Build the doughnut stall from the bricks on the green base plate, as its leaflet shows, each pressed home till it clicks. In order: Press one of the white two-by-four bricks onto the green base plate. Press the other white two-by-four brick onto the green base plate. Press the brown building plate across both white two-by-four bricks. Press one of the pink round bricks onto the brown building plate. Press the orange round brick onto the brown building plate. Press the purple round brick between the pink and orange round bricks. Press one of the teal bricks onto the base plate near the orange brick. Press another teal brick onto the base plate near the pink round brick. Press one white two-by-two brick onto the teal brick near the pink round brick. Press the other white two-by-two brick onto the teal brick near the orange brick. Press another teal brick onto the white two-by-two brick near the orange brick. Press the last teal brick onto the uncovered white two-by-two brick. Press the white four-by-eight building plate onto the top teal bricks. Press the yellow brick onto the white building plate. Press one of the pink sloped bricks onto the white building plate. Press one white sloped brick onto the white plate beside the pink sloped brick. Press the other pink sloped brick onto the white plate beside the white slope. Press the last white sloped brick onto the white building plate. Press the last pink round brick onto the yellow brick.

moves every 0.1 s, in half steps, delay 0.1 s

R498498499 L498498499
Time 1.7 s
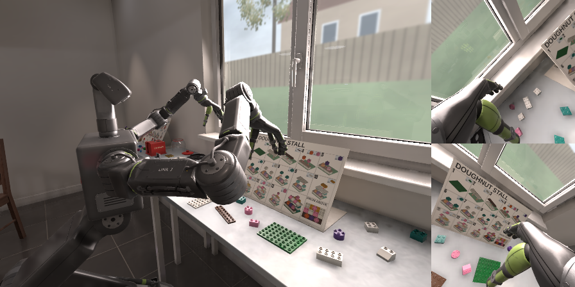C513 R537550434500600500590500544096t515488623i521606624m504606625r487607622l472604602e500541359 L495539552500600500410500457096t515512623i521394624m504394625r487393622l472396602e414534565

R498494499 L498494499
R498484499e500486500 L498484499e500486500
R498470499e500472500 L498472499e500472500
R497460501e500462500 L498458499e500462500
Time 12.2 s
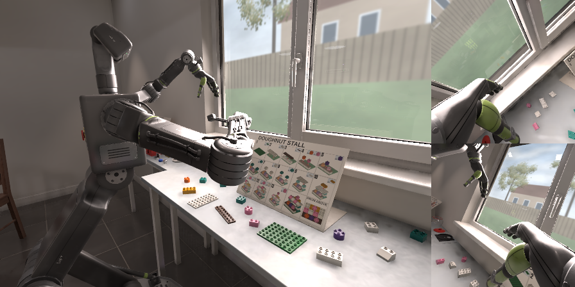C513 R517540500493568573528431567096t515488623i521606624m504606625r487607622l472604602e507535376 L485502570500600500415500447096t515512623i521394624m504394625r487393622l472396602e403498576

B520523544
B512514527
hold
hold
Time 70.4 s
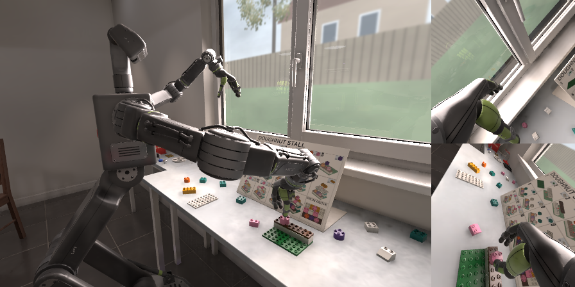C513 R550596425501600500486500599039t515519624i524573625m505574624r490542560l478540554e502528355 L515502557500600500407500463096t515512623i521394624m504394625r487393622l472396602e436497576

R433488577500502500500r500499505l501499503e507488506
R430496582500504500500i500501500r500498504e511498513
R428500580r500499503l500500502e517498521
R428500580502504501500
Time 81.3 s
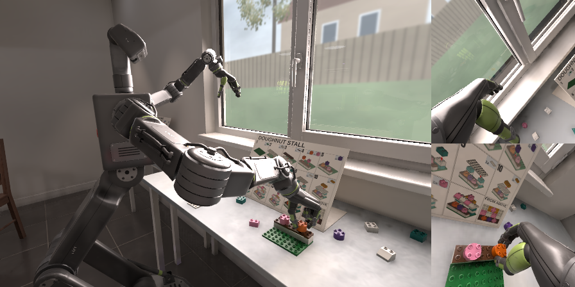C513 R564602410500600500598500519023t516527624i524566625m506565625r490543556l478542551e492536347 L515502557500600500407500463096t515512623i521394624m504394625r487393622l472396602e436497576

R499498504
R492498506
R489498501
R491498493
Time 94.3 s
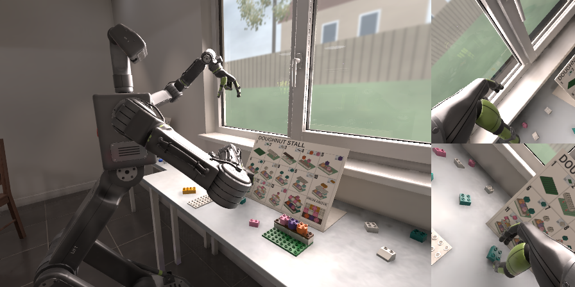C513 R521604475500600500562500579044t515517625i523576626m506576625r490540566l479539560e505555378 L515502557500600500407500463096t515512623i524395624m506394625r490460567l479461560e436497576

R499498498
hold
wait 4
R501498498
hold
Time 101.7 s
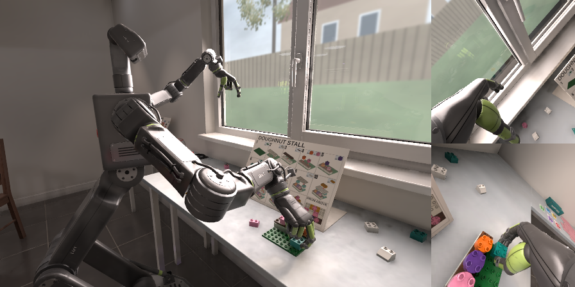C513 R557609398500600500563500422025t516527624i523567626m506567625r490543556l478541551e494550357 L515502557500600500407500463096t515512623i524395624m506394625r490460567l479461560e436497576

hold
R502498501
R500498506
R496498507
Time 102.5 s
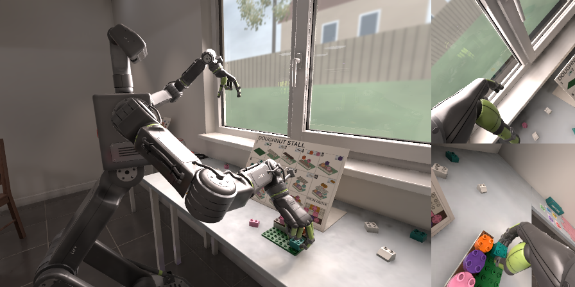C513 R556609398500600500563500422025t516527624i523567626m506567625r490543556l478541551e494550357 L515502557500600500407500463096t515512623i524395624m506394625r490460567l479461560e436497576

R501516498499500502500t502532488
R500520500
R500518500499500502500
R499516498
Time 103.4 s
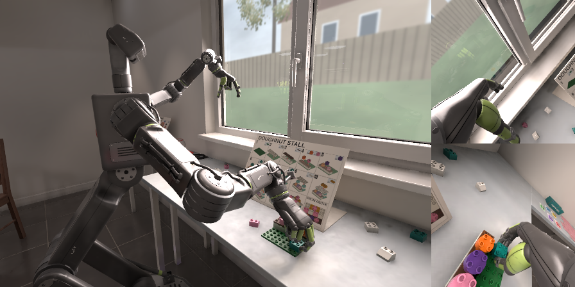C513 R556610398500600500562500422026t516526624i524566625m506567624r490543556l478541551e494551357 L515502557500600500407500463096t515512623i524395624m506394625r490460567l479461560e436497576

R498498499t499498500i499502500m500502500
R498494501t500496500i500504500m500504500
R498476501501500498500t500493500i500508500m500508500r500499502l500499501
R495458505501498498500t500498500i500503500m500504500r500500503l501498502
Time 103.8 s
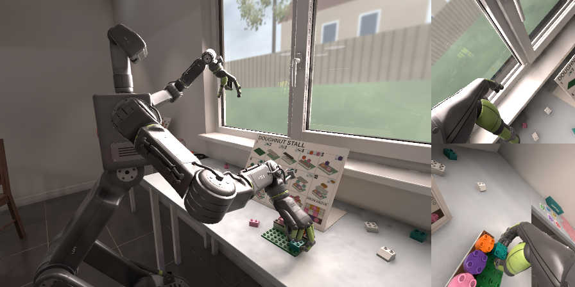C513 R557608398500600500562500422035t515522624i523571626m506571625r490543557l478541551e494550357 L516502557500600500407500463096t515512623i524395624m506394625r490460567l479461560e436497576

R475454522500486500500t500495500i500506500m500506500r500498506l501498505
R455464544500474500500i500503500m500502500r500499504
R443478557500466500500r500500503
R439490564500462500500t500499500r500500502l500500502e500500500
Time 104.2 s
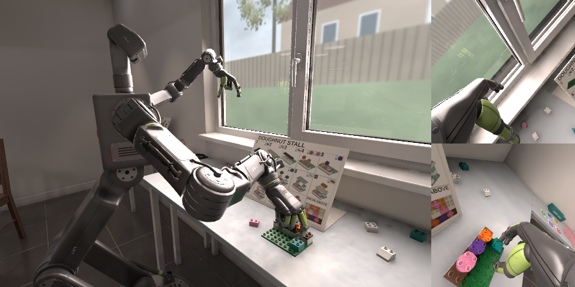C513 R549601406500600500574500433044t515517624i523576626m506576625r490542562l479539556e493548355 L515502557500600500407500463096t515512623i524395624m506394625r490460567l479461560e436497576

R440496568500462500500e503504505
R441498571500462500500r500500502l500500502
R440500575501460502500r500500502l500500502
R440500575501462502500
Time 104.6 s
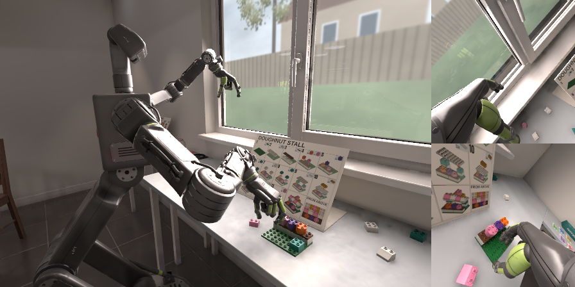C513 R537601419500600500589499454044t515517624i523576626m506576625r490542564l479539557e493549356 L515502557500600500407500463096t515512623i524395624m506394625r490460567l479461560e436497576

R443500578500462500500r500499501l500500502
R445502580500462500500e515524537
R448500583500462500500r500499501e519522545
R450498586500462500500
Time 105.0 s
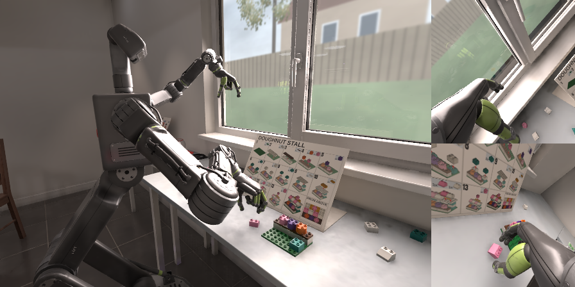C513 R524601438500600500599500485044t515517625i523576626m506576625r490541565l478539560e497556365 L515502557500600500407500463096t515512623i524395624m506394625r490460567l479461560e436497576

R450498590502460501500
R452500591502462501500
R454500593500462500500e519520567
R456498594500462500500e520514572
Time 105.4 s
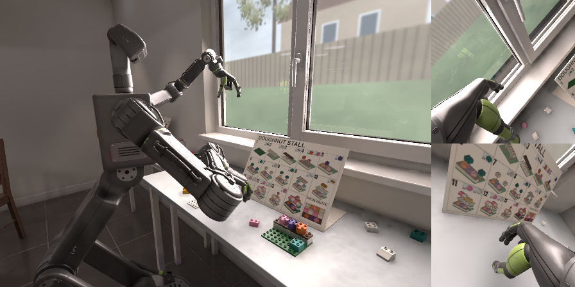C513 R514601458500600500599500514044t515517625i523576626m506576625r490540566l478539560e500562379 L515502557500600500407500463096t515512623i524395624m506394625r490460567l479461560e436497576

R458496594502462501500e516512571
R456498592502462501500e512512570
R457498590500462500500e510508571
R459496590500462500500e510502571
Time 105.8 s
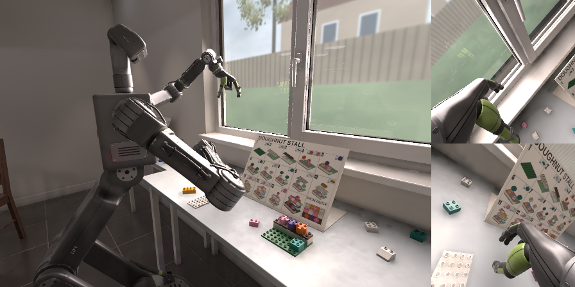C513 R504601479500600500591500542044t515517625i523576626m506576625r490540566l478539560e503564395 L515502557500600500407500463096t515512623i524395624m506394625r490460567l479461560e436497576

R459494588502460501500
R458496586502462501500
R458496584502462501500
R459496582502462501500e503490563
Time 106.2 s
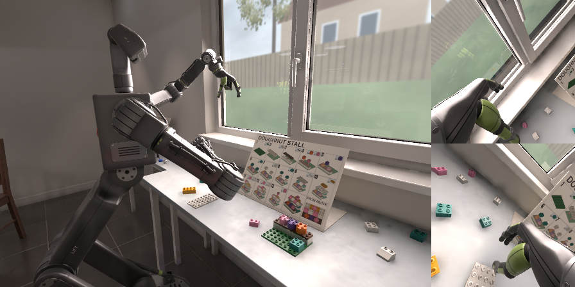C513 R497601496500600500577500564044t515517625i523576626m506576625r490540566l478539560e504564406 L515502557500600500407500463096t515512623i524395624m506394625r490460567l479461560e436497576

R460496578502462501500
R460494576500462500500
R458496576500462500500
R459498574502462501500
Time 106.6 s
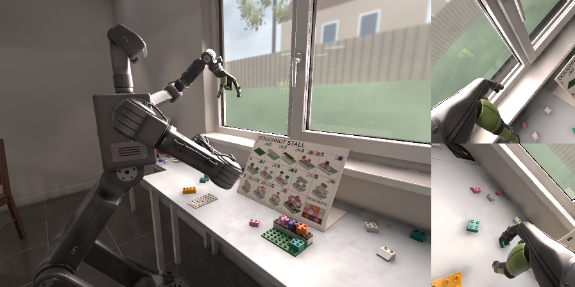C513 R487600516500600499552500585044t515517625i523576626m506576625r490540566l478539560e503561424 L515502557500600500407500463096t515512623i524395624m506394625r490460567l479461560e436497576

R460502572502462501500
R460506570502462501500e489482555
R466514557502468501500
R477518539502478501500
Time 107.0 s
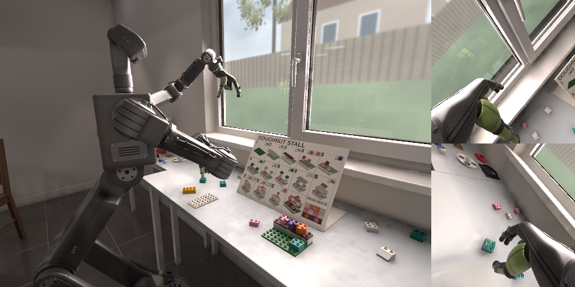C513 R478602531500600500527500596044t515517625i523576626m506576625r490540566l478539560e500558436 L515502557500600500407500463096t515512623i524395624m506394625r490460567l479461560e436497576

R488516520502488501500
R495510505
hold
R499500498500500500500
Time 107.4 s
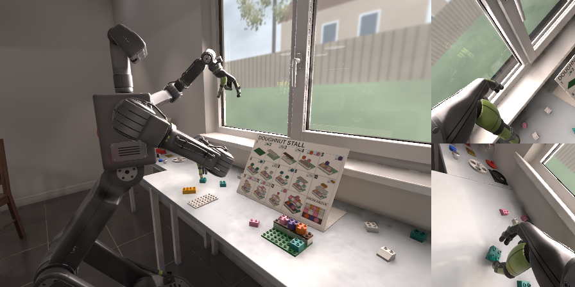C513 R477605534500600500522500598044t515517625i523576626m506576625r490540566l478539560e499559438 L515502557500600500407500463096t515512623i524395624m506394625r490460567l479461560e436497575

hold
hold
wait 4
R501498496
hold
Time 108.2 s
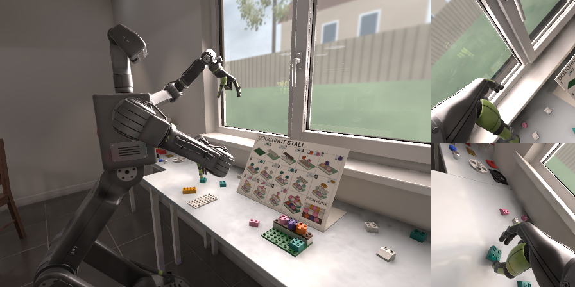C513 R477605534500600500522500598044t515517625i523576626m506576625r490540566l478539560e499559438 L515502557500600500407500463096t515512623i524395624m506394625r490460567l479461560e436497576

R499498496
hold
hold
hold
R497508495500498500500
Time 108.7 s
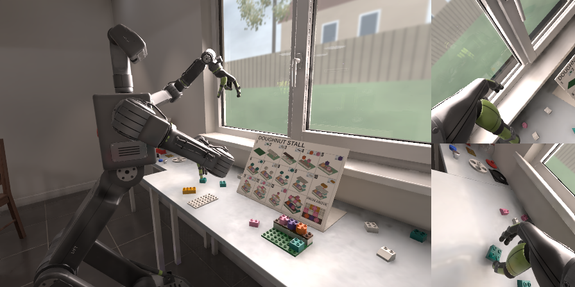C513 R477605534500600500522500598044t515517625i523576626m506576625r490540566l478539560e499559438 L515502557500600500407500463096t515512623i524395624m506394625r490460567l479461560e436497576

R496516493500494500500
R495522495
R497522497t500506500i500494500m500496501
R499516498
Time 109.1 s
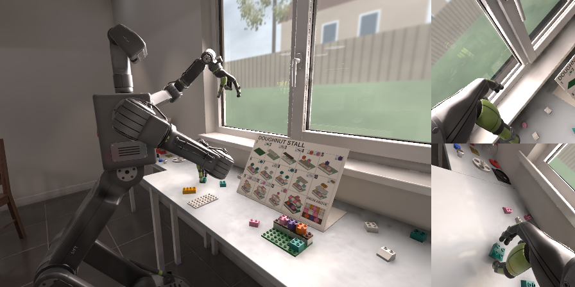C513 R476610533500600500519500598043t515518625i523575626m506575625r490540566l478539560e498561437 L515502557500600500407500463096t515512623i524395624m506394625r490460567l479461560e436497576

R501506498i500494500m500495500
R499502498t500505500i500494500m500494500
Rt500504500i500494500m500494500
R499498498t500504500i500494500m500495500
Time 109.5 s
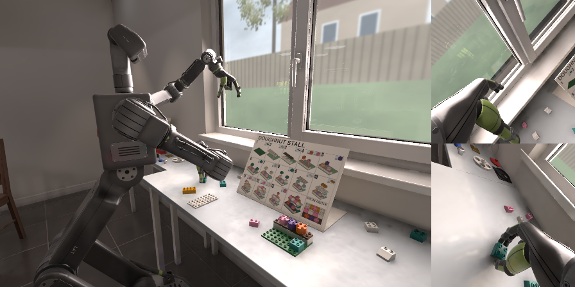C513 R476611533500600500519500598030t515524625i523568626m506569626r490540566l478539560e498561437 L515502557500600500407500463096t515512623i524395624m506394625r490460567l479461560e436497576

Rt500502499i500498499m500499499
Rt501514497i499493498m500494498r500500499l501500499
Rt503526492i499488496m499489496r500500497l501500497
Rt504534488i498484495m499485494
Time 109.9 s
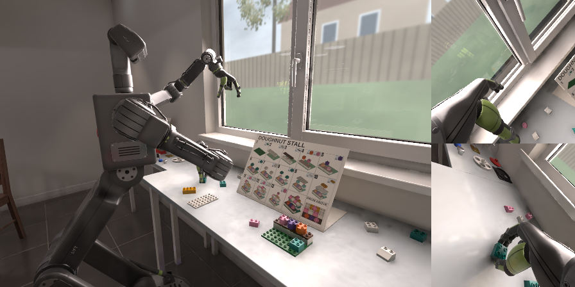C513 R476611533500600500519500598027t515525624i524567626m506567625r490540565l479539559e498561437 L515502557500600500407500463096t515512623i524395624m506394625r490460567l479461560e436497576

Rr500500497
R499494498i497482494m500484493r500500497l501500497 L499498496t500495501i500507501m500506500
R501478496 L502504494500498500500t500488501i500515501m500512500
R505460491500504500500i498482494r500500497 L505518491500494500500t500488501i500514501m500512500
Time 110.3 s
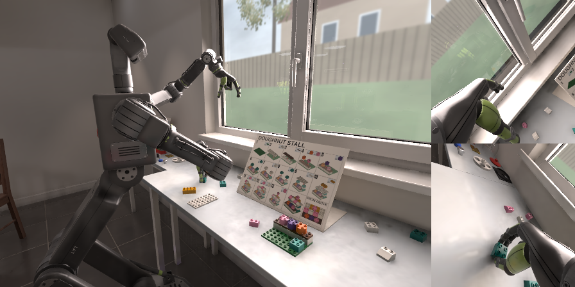C513 R476610533500600500519500598026t515526624i523566626m506567625r491540561l479539556e498561437 L515503557500600499407500463096t515510624i524399625m506397625r490460567l479461560e436497575

R514460473500516500500r500500497l500500498 L505550489500492500500t500487500i500511500m500512500
R525470453500530500500e517498469 L506582485500490500500t500488500i500511500m500512500
R531482440498536499500 L505600483500490500500t500487500i500511500m500512500
R534488435498538499500r499501498l500501498 L505604481500490500500t500487500i500510500m500512500
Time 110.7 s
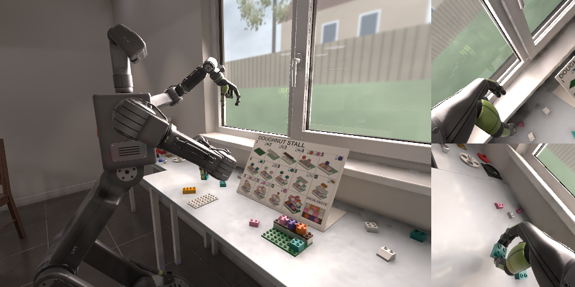C513 R480603526500600500534500594025t515526624i524566625m507567625r491540559l479539553e501560433 L517516555500600499410500457064t515493624i524416626m506413625r490460567l479461560e436502577

R533492432500538500500 L502606478500490500500t500495500i500501500m500502500r500499499
R533494432500538500500 L501604475500490500500t501483498i499507499m500508499r500500498l500500498e496544505
R533496432498538499500 L501606473500488500500t500499500i500502500m500502500r500500499l501500500e502540501
R535496433498538499500t504533487m498485494r500502499l500501499 L502606471500488500500t501485498i499511499m500510498r500500498l500500499e507542496
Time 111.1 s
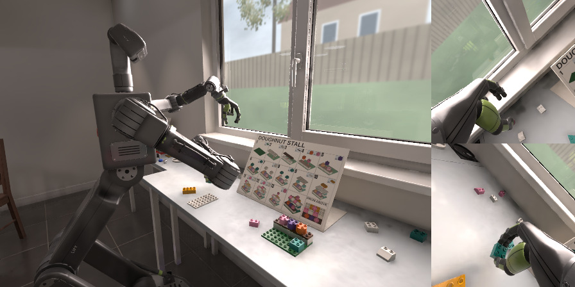C513 R489602510500600500562501578025t515526624i524566625m507567625r490541557l479540552e503563420 L518543550500600499414500449039t516478624i523425625m506423625r490460565l479461558e435515578

R536500431498538499500 L502606469500490500500t499505501i500499500m500501500r500500501l500500501e510546494
R536496429498538499500e504506455 L506602471501490498500
R535498427498538499500e503504453 L509604474500492500500m500497501
R537494427500538500500e499502452 L514602479500494500500
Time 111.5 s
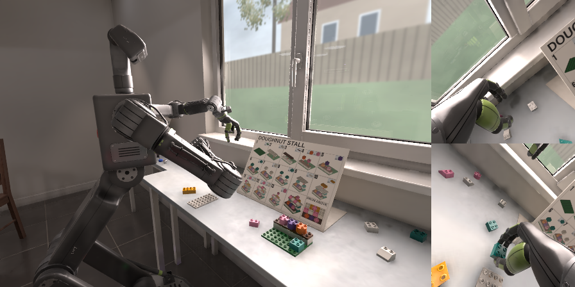C513 R496602497499600499580501560025t515526624i524566625m506567625r490543556l478541551e503565412 L519563545500600499418500443041t515481624i523425625m506425625r490460566l479461559e437522577

R535498425500540500500e497504451 L520608487500494500500
R535494425501540498500 L527604493502494499500
R535496425498538499500 L532602498
R537496425498538499500 L532598505
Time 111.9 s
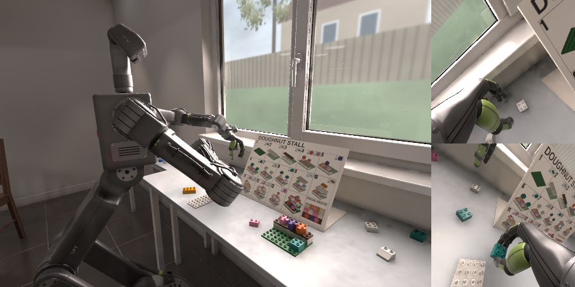C513 R504601481499600500594501534025t515526624i524566625m506567625r490543556l478541551e502566401 L524587543500600500420500440044t515482625i523424625m506424625r490460566l479461559e441533573

R538496423498538499500 L525582507
R536496423500538500500e495494451 L515562504
R535496425501538498500e497490451 L506536502
R537496427501538498500 L502514501
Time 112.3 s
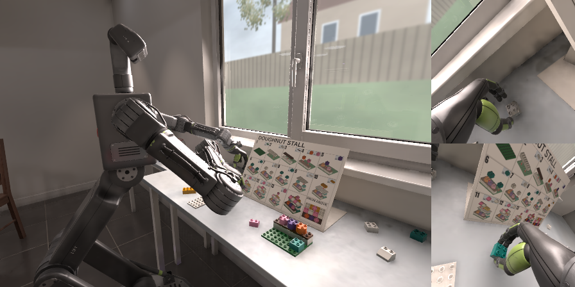C513 R514601463499600500600501502025t515526624i524566625m506567625r490543556l478541551e501565387 L529604544500600500420500440044t515482625i523424625m506424625r490460566l479461559e444542568

R539496428498538499500 L500502500
R539496428498538499500
R539498428500538500500 L498498499
R539498428500540500500e494486463
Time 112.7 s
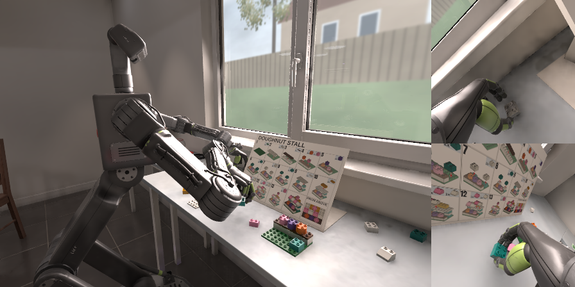C513 R522601447499600500596501473025t515526624i524566625m506567625r490543556l478541551e498564377 L530605544500600500420500440044t515482625i523424625m506424625r490460566l479461559e444543568

R540498430499540498500
R541498433499538498500t502532487l500501500
R539500434500538500500
R539502434500538500500
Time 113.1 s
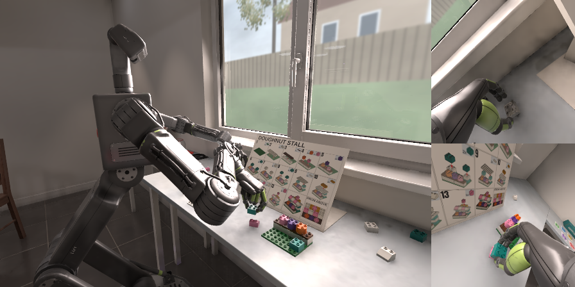C513 R530601434500600500586500449025t515526624i524566625m506567625r490543556l478542551e497561372 L530605544500600500420500440044t515482625i523424625m506424625r490460566l479461559e444543568

R539506434500538500500
R540510438499536498500e497490482
R533516449499530498500
R523522463500524500500
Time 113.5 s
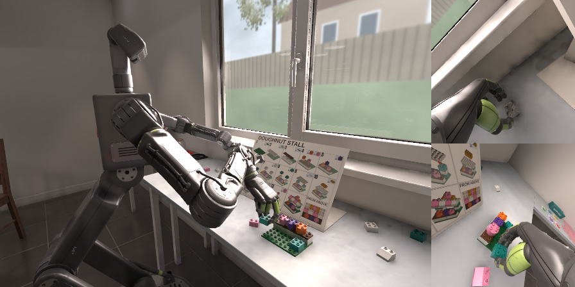C513 R539603420500600500569500427025t514526624i524566625m506567625r490543556l478542551e495560367 L530605544500600500420500440044t515482625i523424625m506424625r490460566l479461559e444543568

R512518478500514500500
R504510493
R500504500t505532488m500485494
R498500501
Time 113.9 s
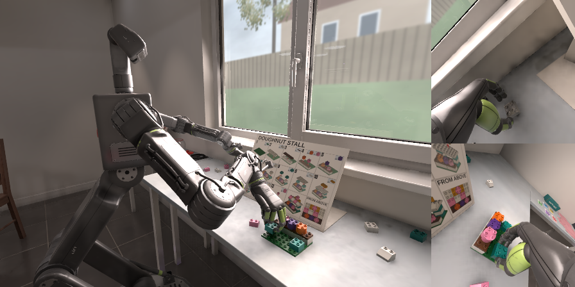C513 R542607416500600500562500422025t514526624i524566625m506567625r490543556l478542551e494560366 L530605544500600500420500440044t515482625i523424625m506424625r490460566l479461559e444543568

hold
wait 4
R497498503 L496496501
hold
hold
